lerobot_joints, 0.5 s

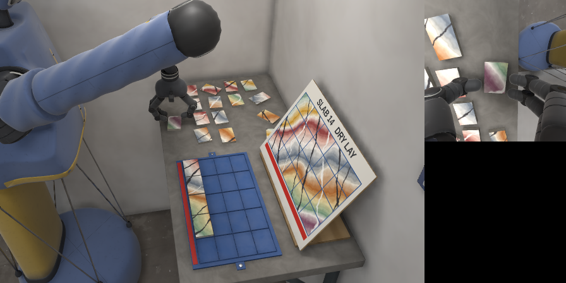R joints 118 12 -110 130 -62 13 30, 501 63 870, 0 0 -100, -100 7 0, 49, tips 0 -36 159, 15 35 160, -15 35 160. Torso joints 556. Base. Camera 539 -1137 1810, 6 74 -66, 100 -10 -1
{"j1.pos": 118.1, "j2.pos": 12.3, "j3.pos": -110.1, "j4.pos": 129.6, "j5.pos": -62.3, "j6.pos": 12.6, "j7.pos": 29.5, "grip.pos": 32, "thumb_x.pos": 0.0, "thumb_y.pos": -36.4, "thumb_z.pos": 158.6, "index_x.pos": 15.2, "index_y.pos": 34.9, "index_z.pos": 160.4, "middle_x.pos": -15.2, "middle_y.pos": 34.6, "middle_z.pos": 160.4, "t1.pos": 556.5, "forward.pos": 0.0, "left.pos": 0.0, "turn_left.pos": 0.0}

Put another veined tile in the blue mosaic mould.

{"j1.pos": 116.9, "j2.pos": 12.0, "j3.pos": -110.8, "j4.pos": 129.5, "j5.pos": -62.1, "j6.pos": 11.0, "j7.pos": 29.4, "grip.pos": 32, "thumb_x.pos": 0.0, "thumb_y.pos": -36.5, "thumb_z.pos": 158.5, "index_x.pos": 15.2, "index_y.pos": 34.9, "index_z.pos": 160.3, "middle_x.pos": -15.2, "middle_y.pos": 34.6, "middle_z.pos": 160.3, "t1.pos": 556.5, "forward.pos": 0.0, "left.pos": 0.0, "turn_left.pos": 0.0}
